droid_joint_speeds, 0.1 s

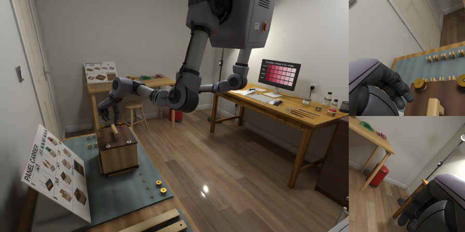R joints -3 -7 81 -64 -55 79, 463 -328 231, 17 -27 -95, 57 -76 32, 12, tips 15 34 124, 22 60 125, 5 61 126, -11 40 66, -27 38 60. L joints -10 24 103 9 -58 24, 435 417 260, 0 0 -100, -97 -26 0, 36, tips 15 -21 124, 23 -73 126, 5 -72 125, -11 -41 63, -27 -37 58. Torso joints 789. Base. Camera -397 884 669, 60 -70 -39, -75 -66 2

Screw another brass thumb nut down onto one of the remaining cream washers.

[-0.01, -0.01, 0.01, -0.01, 0.00, 0.00, 0.87, 0.000, 0.000, 0.000, 0.000, 0.000, 0.000, 0.000, 0.000, 0.000, 0.000, 0.000, 0.000, 0.000, 0.000, 0.000, -0.64, -0.14, 0.26, -0.74, 0.12, 0.97, 0.62, 0.000, 0.000, 0.000, 0.000, 0.000, 0.000, 0.000, 0.000, 0.000, 0.001, 0.005, 0.010, 0.000, 0.000, 0.000, 0.001, 0.000, 0.000, 0.00]
